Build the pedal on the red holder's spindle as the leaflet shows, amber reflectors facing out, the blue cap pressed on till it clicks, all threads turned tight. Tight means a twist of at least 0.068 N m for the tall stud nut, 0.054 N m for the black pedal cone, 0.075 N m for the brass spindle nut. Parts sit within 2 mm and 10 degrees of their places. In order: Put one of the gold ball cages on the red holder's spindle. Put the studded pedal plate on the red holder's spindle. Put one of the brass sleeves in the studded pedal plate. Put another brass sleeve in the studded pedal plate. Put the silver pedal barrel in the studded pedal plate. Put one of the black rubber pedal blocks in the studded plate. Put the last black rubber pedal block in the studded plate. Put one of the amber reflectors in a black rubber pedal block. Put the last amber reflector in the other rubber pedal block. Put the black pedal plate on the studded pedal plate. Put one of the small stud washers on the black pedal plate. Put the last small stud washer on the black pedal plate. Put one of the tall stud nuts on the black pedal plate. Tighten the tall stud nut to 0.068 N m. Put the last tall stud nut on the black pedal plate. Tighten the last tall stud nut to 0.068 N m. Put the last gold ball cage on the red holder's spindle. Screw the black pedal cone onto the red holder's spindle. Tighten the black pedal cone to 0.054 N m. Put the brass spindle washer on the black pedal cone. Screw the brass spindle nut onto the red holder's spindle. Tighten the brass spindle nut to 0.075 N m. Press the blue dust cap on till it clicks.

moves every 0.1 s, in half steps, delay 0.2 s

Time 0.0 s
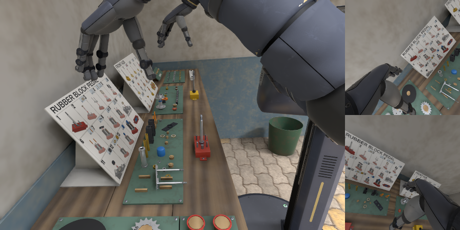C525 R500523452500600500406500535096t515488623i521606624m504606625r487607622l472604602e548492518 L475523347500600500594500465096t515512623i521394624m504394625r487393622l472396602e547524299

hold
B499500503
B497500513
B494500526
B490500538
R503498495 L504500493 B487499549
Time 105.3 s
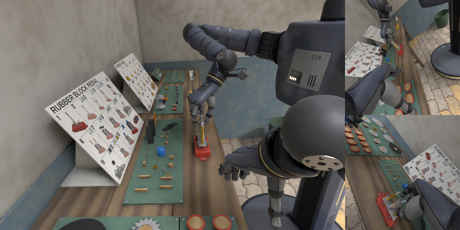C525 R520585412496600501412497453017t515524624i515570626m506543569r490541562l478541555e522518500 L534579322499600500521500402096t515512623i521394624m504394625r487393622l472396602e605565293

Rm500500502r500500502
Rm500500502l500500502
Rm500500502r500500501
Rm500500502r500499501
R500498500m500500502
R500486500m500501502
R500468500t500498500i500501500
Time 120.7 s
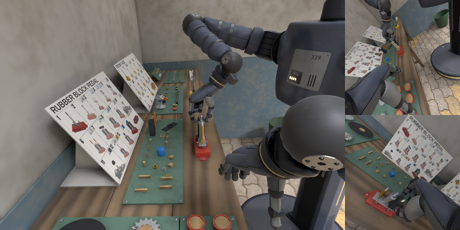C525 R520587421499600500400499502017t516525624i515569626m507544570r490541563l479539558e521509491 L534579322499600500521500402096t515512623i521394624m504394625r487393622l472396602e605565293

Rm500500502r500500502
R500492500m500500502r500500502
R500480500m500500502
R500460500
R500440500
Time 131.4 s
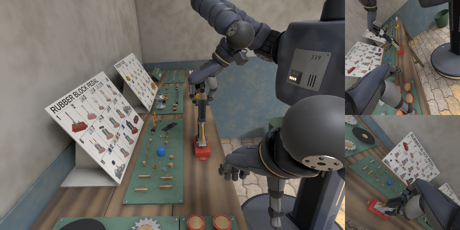C525 R519564406501598518400500504009t516529624i516561625m507545563r490543556l478542551e529487471 L534579322499600500521500402096t515512623i521394624m504394625r487393622l472396602e605565293

R502518501
R501516498
R500512500
R500508500
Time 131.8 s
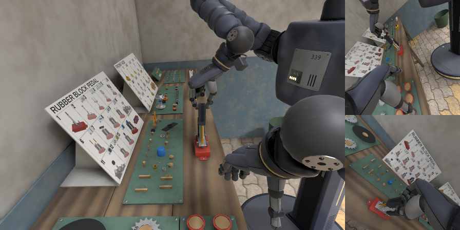C525 R519568406501598518400500504009t516529624i516561625m507545563r490543556l478542551e529488469 L534579322499600500521500402096t515512623i521394624m504394625r487393622l472396602e605565293

R500506500
R502506501
hold
hold
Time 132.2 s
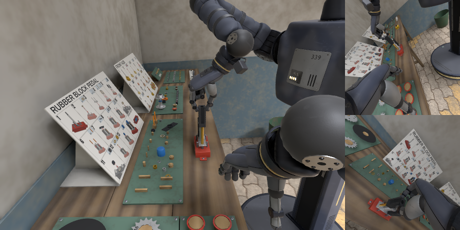C525 R519569406501598518400500504009t515529624i516561625m507545563r490543556l478542551e528489469 L534579322499600500521500402096t515512623i521394624m504394625r487393622l472396602e605565293

hold
hold
hold
R500498500t503511497i501491497
R500492500
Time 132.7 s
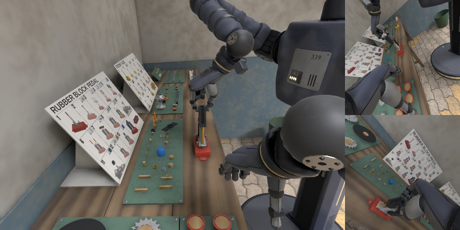C525 R519569406501598518400500504009t515529624i516561625m507545563r490543556l478542551e528489469 L534579322499600500521500402096t515512623i521394624m504394625r487393622l472396602e605565293

hold
R499496502
hold
R500498500
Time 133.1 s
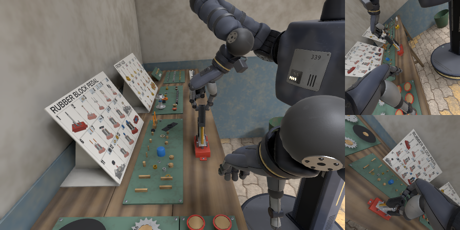C525 R519568406501598518400500503009t517530624i515562625m507545563r490543556l478542551e528489469 L534579322499600500521500402096t515512623i521394624m504394625r487393622l472396602e605565293

Rt500510497i502490497
hold
hold
hold
hold
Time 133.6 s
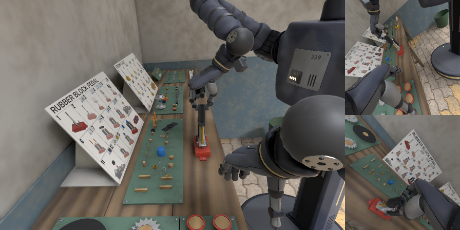C525 R519568406501598518400500504009t517530624i516562625m507545563r490543556l478542551e528488469 L534579322499600500521500402096t515512623i521394624m504394625r487393622l472396602e605565293

R502500501
R503502502
R502504501
R502506501
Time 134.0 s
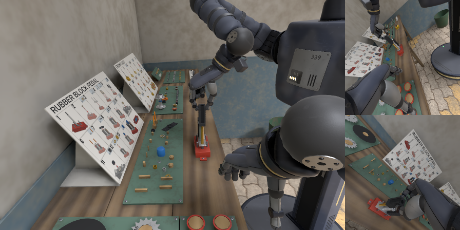C525 R519568406501598518400500504009t517530624i516562625m507545563r490543556l478542551e528488469 L534579322499600500521500402096t515512623i521394624m504394625r487393622l472396602e605565293

R500506500
R500506500
hold
hold
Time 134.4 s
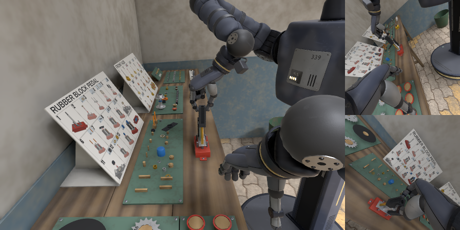C525 R519569406501598518400500504009t516530624i516562625m507545563r490543556l478542551e528489469 L534579322499600500521500402096t515512623i521394624m504394625r487393622l472396602e605565293

hold
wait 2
R501498503
R501492503
R500492500
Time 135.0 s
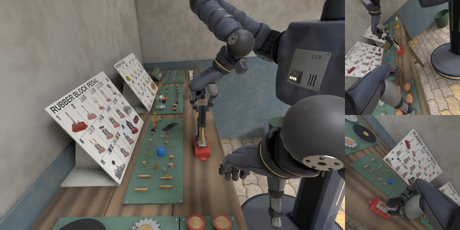C525 R519569406501598518400500504009t516530624i516562625m507545563r490543556l478542551e528489469 L534579322499600500521500402096t515512623i521394624m504394625r487393622l472396602e605565293

hold
hold
R500498500
Rt499511497
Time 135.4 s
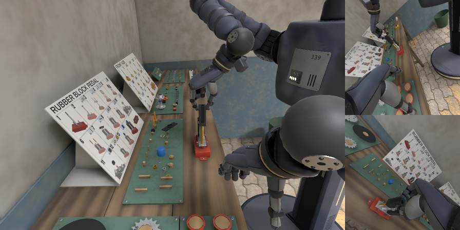C525 R520568406501598518400500504009t516530624i516562625m507545563r490543556l478542551e528489469 L534579322499600500521500402096t515512623i521394624m504394625r487393622l472396602e605565293

hold
hold
hold
hold
R500500500
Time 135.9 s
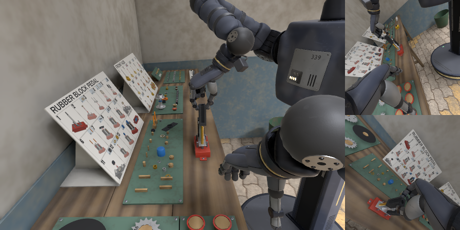C525 R519568406501598518400500503009t515530624i516562625m507545563r490543556l478542551e528488469 L534579322499600500521500402096t515512623i521394624m504394625r487393622l472396602e605565293

R500502500
Rt502510497
R500502500
R500504500
R500506500
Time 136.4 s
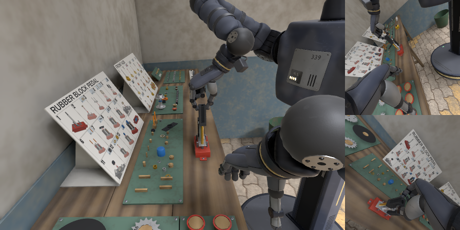C525 R519568406501598518400500504009t515530624i516562625m507545563r490543556l478542551e528489469 L534579322499600500521500402096t515512623i521394624m504394625r487393622l472396602e605565293

R500506500
R500506500
hold
hold
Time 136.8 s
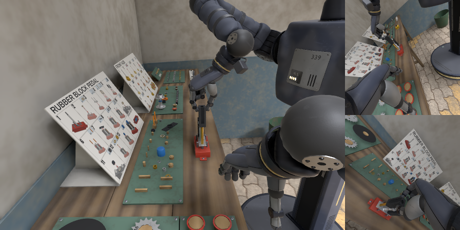C525 R519569406501598518400500503009t515530624i516562625m507545563r490543556l478542551e528489469 L534579322499600500521500402096t515512623i521394624m504394625r487393622l472396602e605565293

hold
hold
hold
R502498501
R502492501
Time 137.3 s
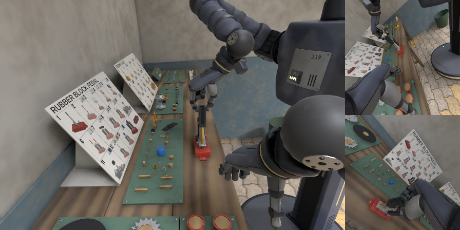C525 R519569406501598518400500504009t515530624i516562625m507545563r490543556l478542551e528489469 L534579322499600500521500402096t515512623i521394624m504394625r487393622l472396602e605565293

R499492502
hold
R500498500
hold
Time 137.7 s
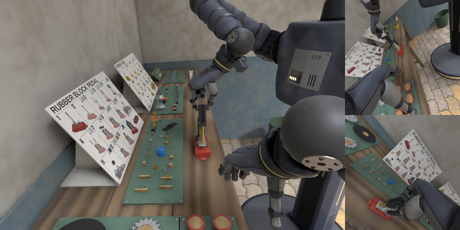C525 R519568406501598518400500503009t515530624i516562625m507545563r490543556l478542551e528489469 L534579322499600500521500402096t515512623i521394624m504394625r487393622l472396602e605565293

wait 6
R498500499
R498504499
R500506500
R499508502
R499508502
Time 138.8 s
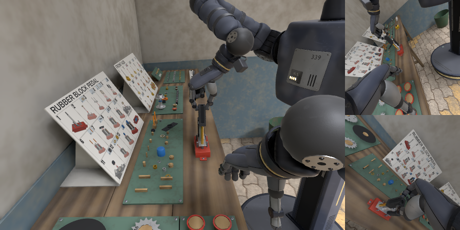C525 R519568406501598518400500504009t515530624i516562625m507545563r490543556l478542551e528489469 L534579322499600500521500402096t515512623i521394624m504394625r487393622l472396602e605565293

R502504501
hold
Rt503510498
hold
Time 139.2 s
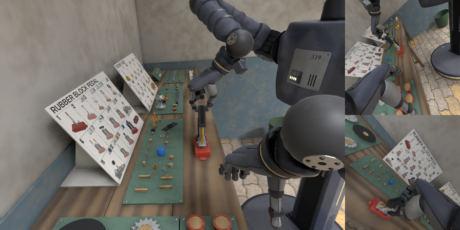C525 R519569406501598518400500504009t515530624i516562625m507545563r490543556l478542551e528489469 L534579322499600500521500402096t515512623i521394624m504394625r487393622l472396602e605565293

hold
R499498502
R499492502
Rt500511497
